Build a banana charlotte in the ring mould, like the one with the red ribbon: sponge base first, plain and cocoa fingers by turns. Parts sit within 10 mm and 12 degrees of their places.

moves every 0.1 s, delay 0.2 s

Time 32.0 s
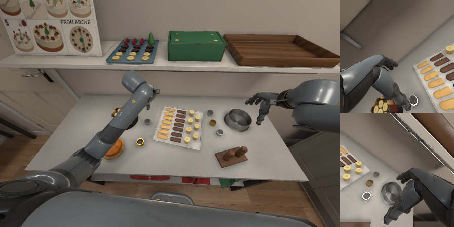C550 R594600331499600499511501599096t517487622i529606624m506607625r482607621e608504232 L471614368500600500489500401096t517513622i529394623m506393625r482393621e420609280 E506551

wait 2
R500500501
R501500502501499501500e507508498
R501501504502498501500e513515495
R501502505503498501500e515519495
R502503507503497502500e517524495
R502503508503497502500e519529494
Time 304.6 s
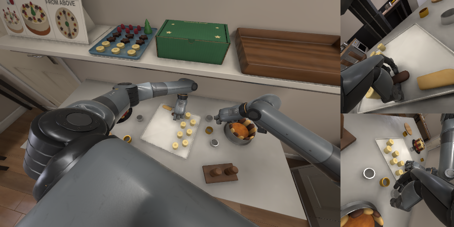C556 R567633323524592531403524503027t517525623i525569624m506568625r487540566e615573231 L511664355500600500519500598013t517475607i526435609m506456572r487460564e454586329 E530556

R462491483509466492500 L500499500
R463492483509467493500 L500495500
R464492484510468495500 L500485500
R468493485510470497500 L500477499500499500500
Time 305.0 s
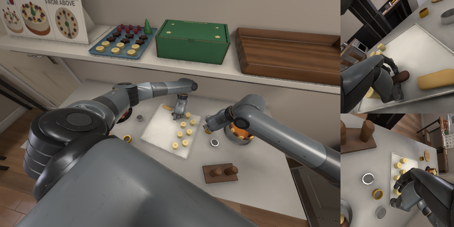C556 R550629316514584553417539460027t517525623i525569624m506568625r487540566e615571234 L511664355500600500519500598012t517474608i526435609m506456570r487460563e454585329 E530556

R477495489507479498500 L500477496501496501500
R487497494504488499500 L500482490503492504500
R495499498501495500500 L502485479506484511500
L504484469508475517500
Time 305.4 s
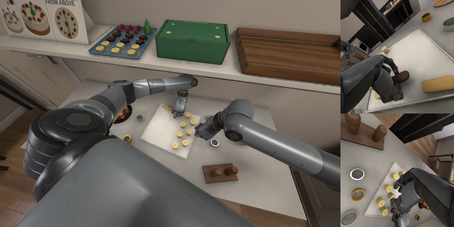C556 R537626311496576565439549438027t517525623i525569624m506568625r487540566e614571236 L511655354498600502515498599012t517474608i526435609m506456570r487460563e448583331 E530556

L505484465507470520500
L506484465505468522500
L508486469503467523500e505498502
L509488473501467524500
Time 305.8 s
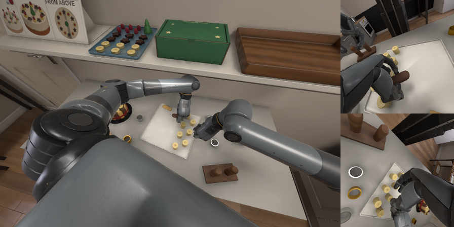C556 R537626311494576565441549436027t517525623i525569624m506568625r487540566e614571236 L512647339467594506474485595012t517474608i526435609m506456570r487460563e444583330 E530556

L511490477497467523500
L512491480494467522500
L512492483492467522500
L512494485490468521500
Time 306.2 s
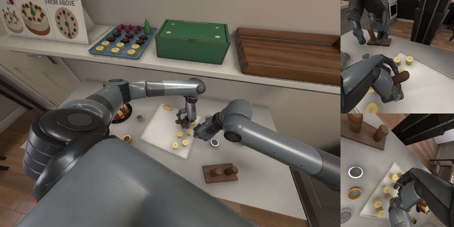C556 R537626311494576565441549436027t517525623i525569624m506568625r487540566e614571236 L515643328442580484442473577012t517474608i526435609m506456570r487460563e449583330 E530556

L513495488488471518500
L515496490489475514500
L517497493493485508500
L518498494497493503500
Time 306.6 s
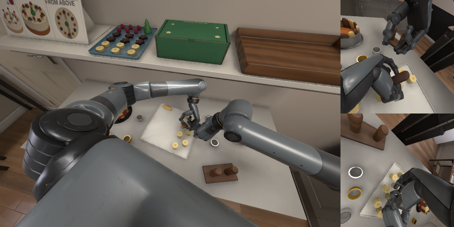C556 R537626311494576565441549436027t517525623i525569624m506568625r487540566e614571236 L521639320438553442421461548012t517474608i526435609m506456570r487460563e452586329 E530556

L521498495
L522499497
L522501501
L521502503500500500500t501498499i500503499
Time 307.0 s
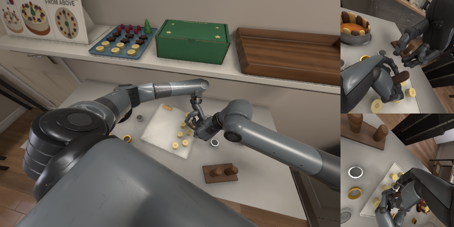C556 R537626311494576565441549437027t517525623i525569624m506568625r487540566e614571236 L530638318441550437420460544012t517474608i526435609m506456570r487460563e459587328 E530556

L516502503
L509501501
hold
L500500500
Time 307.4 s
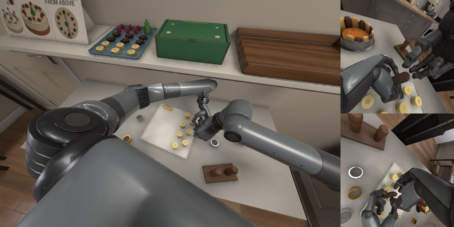C556 R537626311494576565441549436027t517525623i525569624m506568625r487540566e614571236 L537639319441549437420460544011t517474608i525436609m506456570r487460563e467586327 E530556

hold
hold
hold
R499501500500497496500t500504500i500496500m500496500
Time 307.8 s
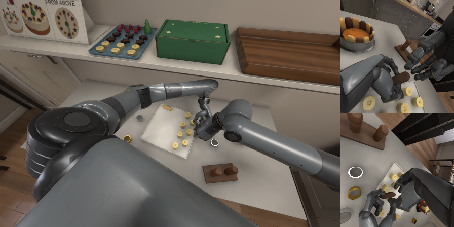C556 R537626311494576565441549436027t517525623i525569624m506568625r487540566e614571236 L537639319441550437420460544011t518474608i525436609m506456570r487460563e467586327 E530556

R497502499500493493500t500503500i500499500m500498500r500500499
R495504499500491491500t500501500i500499500m500498500r500500501
R495505501500491490500t499500500
R498509504499494493500t500502500i500499500m500498500r500500499
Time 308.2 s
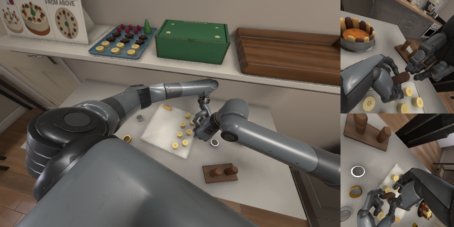C556 R535627311496577564453555431022t517527623i525567624m506566625r487540567e613570240 L537639319441550437420460544011t518474608i525436609m506456570r487460563e467586328 E530556

R501511507t500499500i500501500m500499500r500500499
R502510506t500502500i500499500m500498500r500500499
R502508504t500501500m500501500r500500501
R501504502t500502500i500499500m500499500r500500501
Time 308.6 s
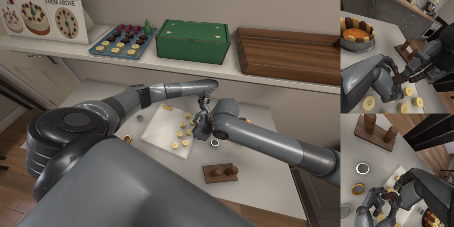C556 R536631313496577563458556429020t517528623i525567624m506564625r487540566e610571244 L537639319441550437420460544011t518474608i525436609m506456570r487460563e467586327 E530556

R500501501t500502500i500499500r500500498
Rt500501500i500501500m500499500r500500501
Rt500499500i500499500m500501500r500500501
hold
hold
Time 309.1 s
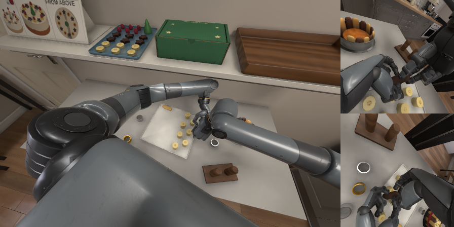C556 R536632314496577563458556429019t517529623i525565624m506565625r487540567e610571244 L537639319441550437420460544011t518474608i525436609m506456570r487460563e467586327 E530556

Rt500504500i500496500m500495500
hold
Rt500504500i500496500m500495500
Rt500504500i500496500m500495500
Rt500504500i500496500m500495500 Lt499498499
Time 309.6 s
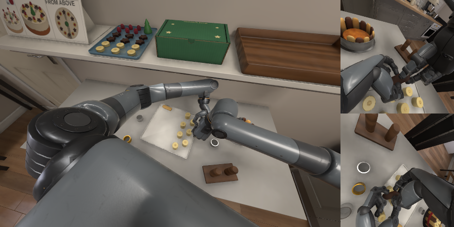C556 R536632314496577563458556429011t517533623i525561624m506560625r487540567e610571244 L537639319441550437420460544011t518474608i525436609m506456570r487460563e467586327 E530556

Rt500499500i500496500m500499500
Ri500495500
Rt500504499i500499500m500497499r500500499
Rt500506499r500500498
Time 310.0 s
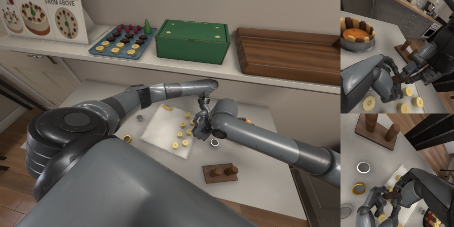C556 R536632314496577563458556429009t517532624i524557625m506558625r487540567e610571244 L537639319441550437420460544010t517473608i525436609m506456570r487460563e467586328 E530556

Ri500501499m500497499r500500497
Rt501504499
hold
Rr500500499
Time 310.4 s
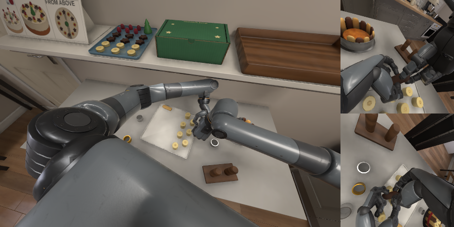C556 R536632314496577563458556429008t517533624i525559624m506557625r487540564e610571244 L537639319441550437420460544010t516473608i525436609m506456570r487460563e467586327 E530556

Re499505498
Re496518494
Re492528490 Le501497503
Re489532489
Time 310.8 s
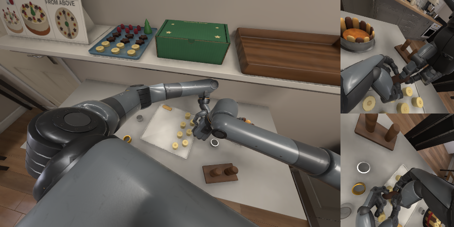C556 R536632314496577563458556429008t517533624i525559624m506557625r487540563e609575243 L537639319441550437420460544010t516473607i525436609m506456570r487460563e467586327 E530556

R500500500e487531489
R500501499e489524491
Re494512496
hold
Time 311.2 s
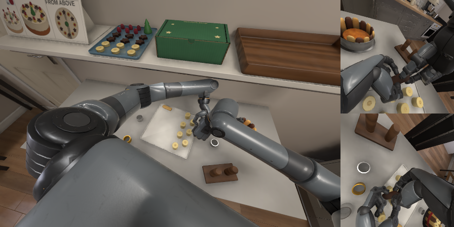C556 R536632314496577563458556429008t517533624i525559624m506557625r487540563e604587239 L537639319441550437420460544010t516473607i526436609m506456570r487460563e467586328 E530556

hold
hold
Lt501500500i500501500
Lt501500500i500501500
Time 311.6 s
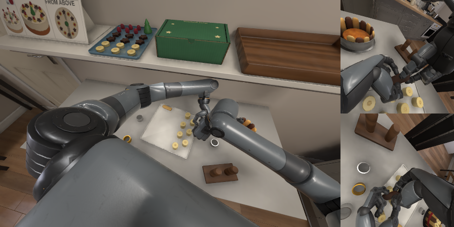C556 R536632314496577564458557429008t517533624i525559624m506557625r487540563e604588238 L537639319441550437420460544010t516473607i526436609m506456570r487460563e467586328 E530556

Lt500501500i500499500
Lt499502500i500498500
Lt499503500i500498500
Lt500503500i500497500
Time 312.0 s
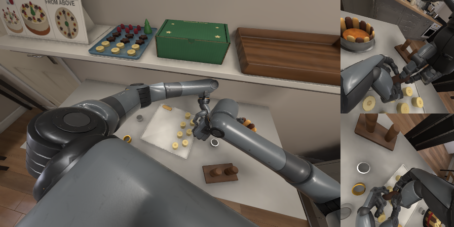C556 R536632314496577564458557429008t517533624i525559624m506557625r487540563e604588238 L537639319441550437420460544013t516474607i526434609m506456570r487460563e467585328 E530556

Lt501503500i501496500m500500502r500500501
Lm500500503r500500503
Lm500500504r500500503
hold
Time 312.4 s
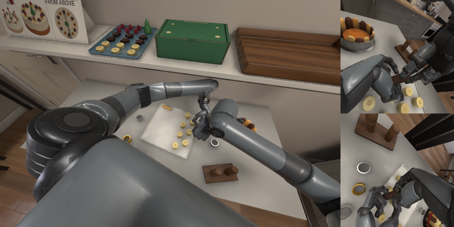C556 R536632314496577564458557429008t517533624i525559624m506557625r487540563e604588238 L537639319441550437420460544018t517478607i526430610m506456572r487460565e467585328 E530556

Lr500500501
Lm500500501r500500501
R499499498t499503499 L502498502
R497498494 L504494507
R498495490499503500500 L503492513501498499500i500500499
